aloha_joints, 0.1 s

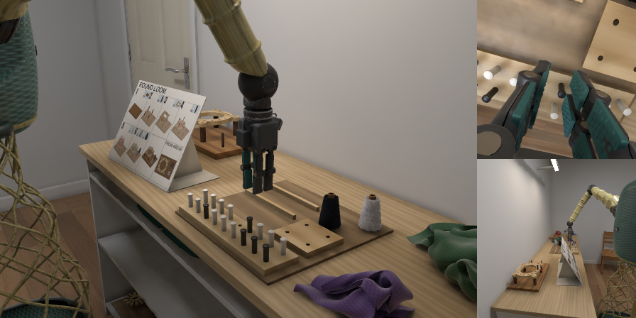R joints 153 53 -28 107 -54 -31 -3, 496 -696 133, 0 1 -100, -3 -100 -1, 26. Torso joints 767. Base. Camera -97 -1460 521, 55 77 -33, 81 -58 -1
[2.675, 0.929, -0.489, 1.868, -0.945, -0.538, -0.051, 0.23, 0.767, 0.000, 0.000, 0.000]

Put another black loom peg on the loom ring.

[2.670, 0.949, -0.517, 1.856, -0.953, -0.520, -0.072, 0.23, 0.767, 0.000, 0.000, 0.000]
